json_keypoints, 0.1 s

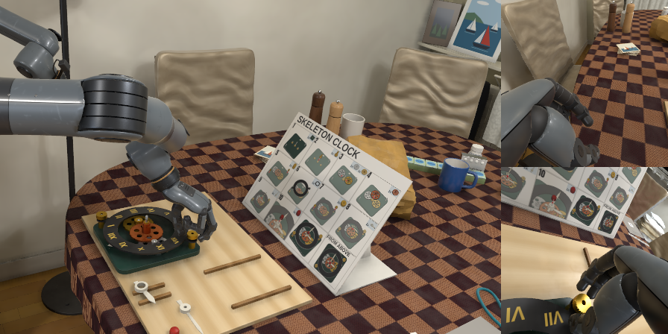R 544 -271 67, 1 -2 -100, 72 -69 2, 31, tips 16 23 123, 26 71 125, 6 70 125, -13 40 65. L 496 167 175, 18 -51 -84, -87 -48 10, 13, tips 16 -26 123, 25 -67 125, 6 -43 74, -13 -40 67. Base. Camera -12 -1092 736, 59 68 -44, 79 -61 11
{"right": {"points": [543.5, -268.6, 187.3, 525.8, -253.5, 66.8, 562.7, -289.0, 67.8], "thumb": [16.3, 22.9, 123.2], "index": [25.7, 70.9, 124.7], "middle": [5.6, 70.5, 124.6], "ring": [-13.1, 40.3, 65.3]}, "left": {"points": [473.9, 228.3, 276.1, 481.5, 159.5, 176.6, 510.2, 175.4, 173.3], "thumb": [16.3, -25.6, 123.4], "index": [25.3, -66.9, 125.0], "middle": [5.6, -43.3, 74.4], "ring": [-13.1, -40.3, 66.7]}, "base": [0.0, 0.0, 0.000]}

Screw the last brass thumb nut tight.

{"right": {"points": [542.7, -269.8, 187.2, 518.7, -264.4, 66.9, 568.2, -279.7, 67.5], "thumb": [16.4, 22.7, 123.2], "index": [26.1, 70.7, 124.0], "middle": [5.6, 70.9, 124.0], "ring": [-13.2, 40.3, 66.9]}, "left": {"points": [473.6, 228.1, 276.1, 481.0, 159.3, 176.7, 510.2, 175.5, 173.3], "thumb": [16.4, -25.5, 123.5], "index": [24.7, -67.0, 125.0], "middle": [5.6, -43.3, 74.5], "ring": [-13.1, -40.3, 66.8]}, "base": [-0.2, 0.0, 0.000]}
